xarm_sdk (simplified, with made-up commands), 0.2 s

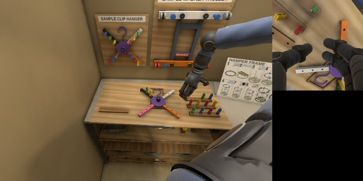R 468 -663 958, 1 9 -100, -4 100 9, 21, tips 0 -22 177, 15 21 178, -15 21 178. Base. Head -32 41. Camera 138 -68 1544, 63 -39 -67, -53 -85 -1
arm.set_servo_cartesian([467.8, -663.3, 958.1, 175.1, 1.0, -177.6])
arm.set_gripper_position(114)
arm.move_thumb(0.0, -22.2, 176.8)
arm.move_index(15.2, 21.0, 178.4)
arm.move_middle(-15.2, 20.6, 178.4)
base.move(0.0, 0.0, 0.0)
head.move(-32.2, 41.3)

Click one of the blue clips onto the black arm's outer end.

arm.set_servo_cartesian([423.9, -685.9, 958.4, 176.2, 2.0, -171.5])
arm.set_gripper_position(112)
arm.move_thumb(0.0, -22.2, 176.9)
arm.move_index(15.2, 20.9, 178.4)
arm.move_middle(-15.2, 20.2, 178.1)
